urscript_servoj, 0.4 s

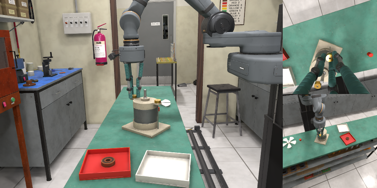R joints 25 -30 35 114 -8 36 149, 544 -32 1000, 0 1 -100, 45 -89 -1, 24. Torso joints 885. Base. Camera 458 898 1232, 6 -97 -24, -100 -5 -3
servoj([0.4303, -0.5222, 0.6105, 1.9952, -0.1439, 0.6215, 2.5937])
rq_move(208)
set_torso([0.885])
set_base([0.000, 0.000, 0.0000])

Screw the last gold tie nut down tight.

servoj([0.4303, -0.5283, 0.6110, 1.9872, -0.1644, 0.6390, 2.4903])
rq_move(178)
set_base([0.000, 0.000, 0.0002])
